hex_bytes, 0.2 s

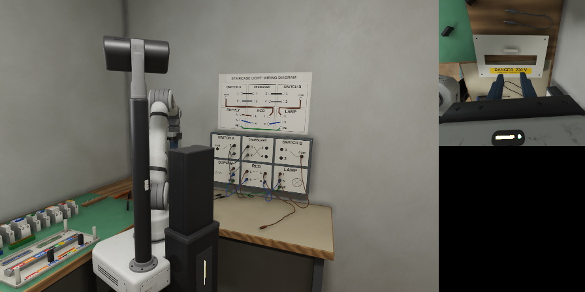R -263 283 1499, -3 100 1, 33 0 94, 32. Base. Camera 556, 0 16 99, 100 -2 0

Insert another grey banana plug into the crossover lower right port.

9C784CA0590C85E4A1B52800800800
